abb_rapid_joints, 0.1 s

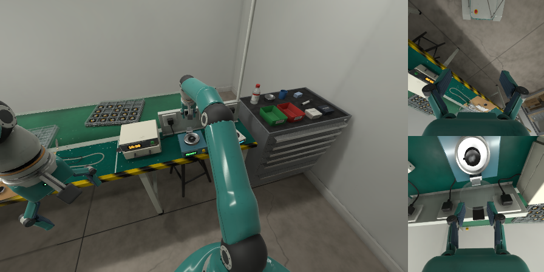R joints 39 38 50 -21 60 16, 517 -661 206, 23 -27 -94, 78 62 1, 46. L joints -45 39 61 -14 95 45, 432 -71 368, 0 0 -100, 0 100 0, 96. Torso joints 494. Camera 100 -72 726, 35 -64 -69, -88 -48 0
T_ROB_R: MoveAbsJ [38.6,37.9,49.6,-20.6,60.0,15.7], vmax, fine, tool0;
T_ROB_R: g_MoveTo 45.8;
T_ROB_L: MoveAbsJ [-44.7,38.7,61.1,-14.1,94.5,45.5], vmax, fine, tool0;
T_ROB_L: g_MoveTo 96.0;
Set_torso [493.8];

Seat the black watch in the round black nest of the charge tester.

T_ROB_R: MoveAbsJ [38.0,36.4,55.8,-23.6,59.1,26.9], vmax, fine, tool0;
T_ROB_L: MoveAbsJ [-44.7,38.7,61.1,-14.1,94.5,45.4], vmax, fine, tool0;
